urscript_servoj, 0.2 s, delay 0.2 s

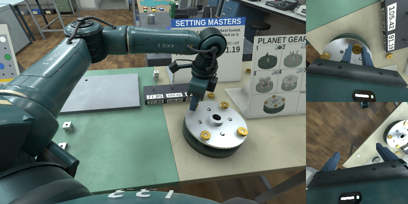R joints -15 134 38 100 -45 95 -147, 382 -291 334, 0 0 -100, 0 100 0, 110. L joints 94 29 -93 92 -87 89 158, 486 103 95, 1 0 -100, 100 9 1, 28. Torso joints 373. Base. Head 30 43. Camera 101 42 445, 63 37 -69, 51 -86 0
servoj([-0.2679, 2.3466, 0.6558, 1.7441, -0.7894, 1.6609, -2.5640]) # right
rq_move(0) # right
servoj([1.6433, 0.5050, -1.6209, 1.6082, -1.5159, 1.5485, 2.7577]) # left
rq_move(191) # left
set_torso([0.373])
set_base([0.000, 0.000, 0.0000])
set_head([0.5323, 0.7555])

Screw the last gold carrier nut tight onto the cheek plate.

servoj([1.6271, 0.5058, -1.6289, 1.6094, -1.5308, 1.5332, 2.7577]) # left
rq_move(215) # left
set_base([0.000, 0.000, 0.0001])
set_head([0.5311, 0.7554])
